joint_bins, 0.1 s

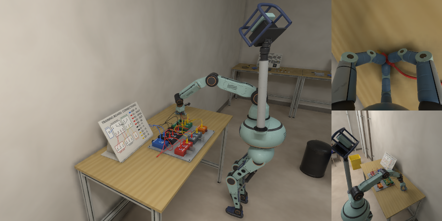R joints -9 63 62 -45 54 -68, 658 -28 825, 15 -54 -83, -23 80 -56, 9, tips 0 -11 130, 12 4 132, -12 5 131. Torso joints 290. Base. Camera -214 1653 1661, 49 -78 -39, -85 -53 0

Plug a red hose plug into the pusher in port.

128 126 129 128 128 128 0 128 128 128 128 128 128 128 128 128 128 128 128 128
